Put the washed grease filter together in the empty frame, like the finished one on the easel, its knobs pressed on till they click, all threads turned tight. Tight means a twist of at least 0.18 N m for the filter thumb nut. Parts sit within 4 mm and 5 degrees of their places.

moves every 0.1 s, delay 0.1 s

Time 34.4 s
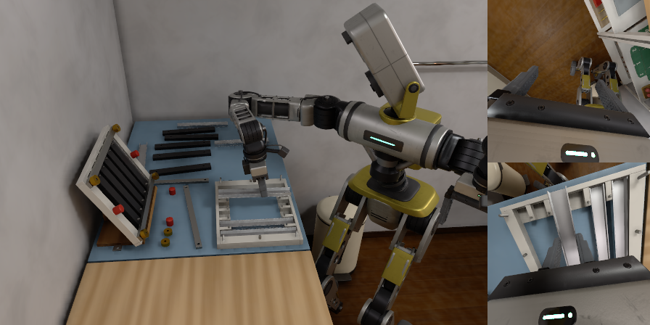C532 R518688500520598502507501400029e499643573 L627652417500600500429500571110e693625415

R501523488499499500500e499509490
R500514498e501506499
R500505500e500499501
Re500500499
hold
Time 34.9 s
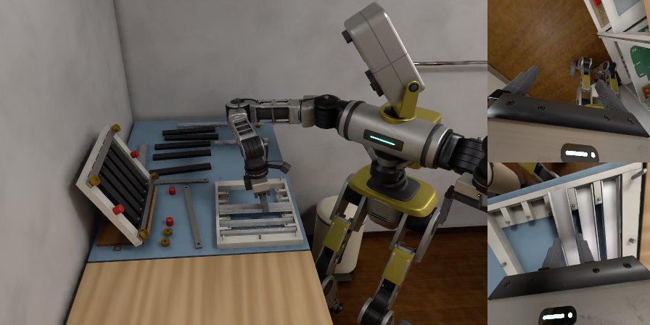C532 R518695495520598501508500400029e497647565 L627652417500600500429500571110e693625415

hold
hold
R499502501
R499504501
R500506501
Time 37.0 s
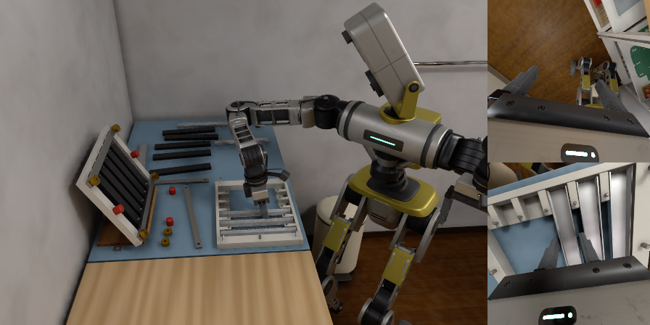C532 R518702495520598501508500400035e497650566 L627652417500600500429500571110e693625415

R500494500
R500485500
R499472505500504501500
R497461515500511501500
R494463527500521501505
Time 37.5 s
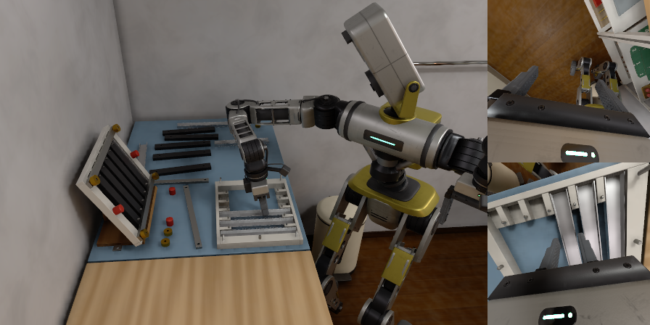C532 R518696496519598501506500400035e497648567 L627652417500600500429500571110e693625415

R490479539501531502500
R488493547501537502500
R488499550501539502500
R488500550501539502500
R488500549502538502500e544484551
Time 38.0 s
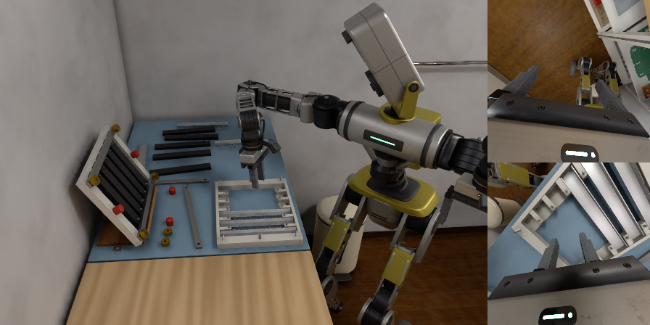C532 R513685516514599492452500412040e508639593 L627652417500600500429500571110e693625415

R488500550502538501500e548488545
R488500550502539501500
R487500550503539501500
R488500551503538501500
R488500551503538501500
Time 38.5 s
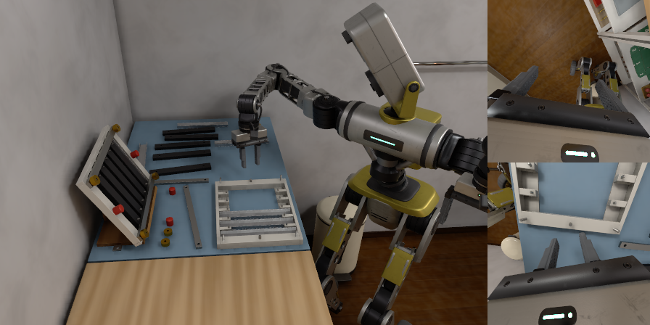C532 R507685543504599489406500466040e534632615 L627652417500600500429500571110e693625415

R488500552503538500500e541494514
R487500551503538499500
R488500551503538499500
R489500551503539499500
R489500551502539499500e522493502
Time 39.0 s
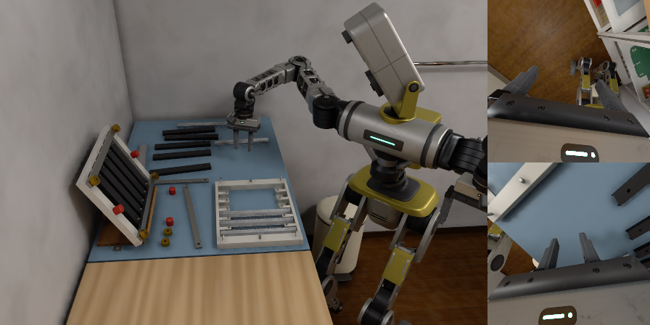C532 R500685571498600493407501536040e555627622 L627652417500600500429500571110e693625415

R489500551502538499500e517496501
R489500551502538499500e512495500
R490500550502538498500e507495500
R490500548502536498500e501495499
R492501541502530498500e499496499
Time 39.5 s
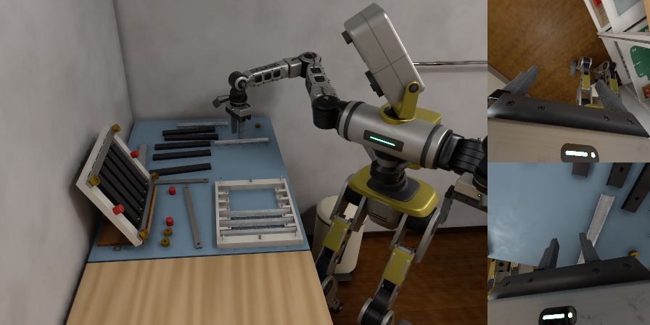C532 R494685598498600498454501589040e563624623 L627652417500600500429500571110e693625415

R494501529501522499500e498497499
R496500517500513499500e498500500
R498500507500505500500
hold
R500500499501500500500
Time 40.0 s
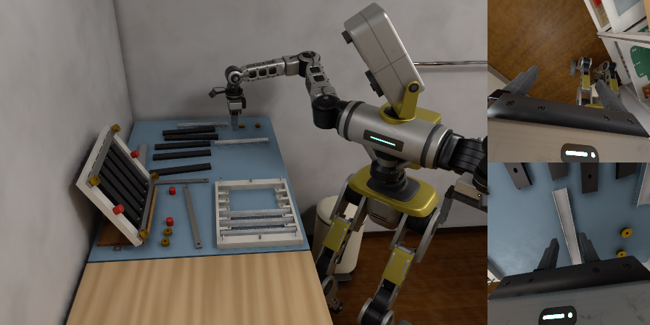C532 R492686612500600499488501599040e563623623 L627652417500600500429500571110e693625415

hold
hold
R500509500
R500520500
R499530499
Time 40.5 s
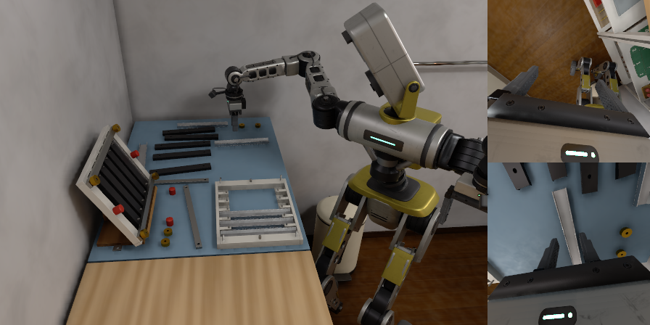C532 R492687611500600500488500599040e563623623 L627652417500600500429500571110e693625415

R499535499
R500531500
R500522500e497508501
R500511500
hold
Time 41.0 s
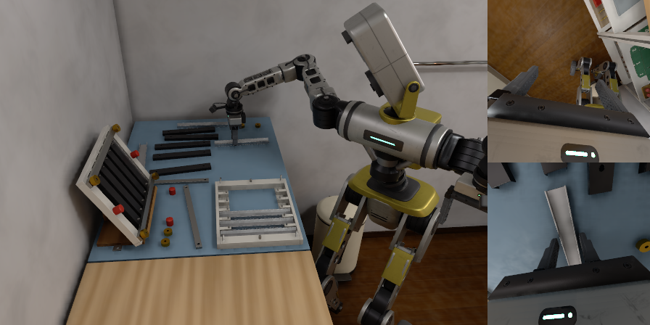C532 R491702611500600500487500599040e560627623 L627652417500600500429500571110e693625415

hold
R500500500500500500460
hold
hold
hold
